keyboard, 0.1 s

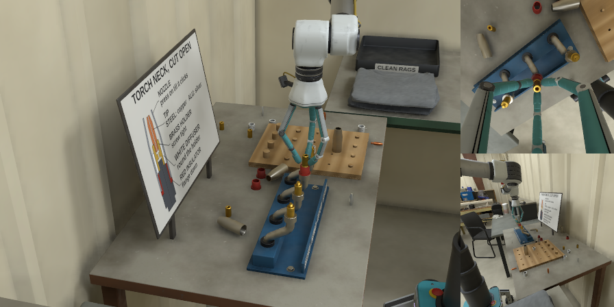R 160 702 1254, 0 100 0, 99 0 15, 18, tips 0 -16 199, 13 7 200, -14 8 200. Base. Camera 869, -1 48 88, 100 2 0

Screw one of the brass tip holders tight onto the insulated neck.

> q10 x18 thumb 0 1 -1
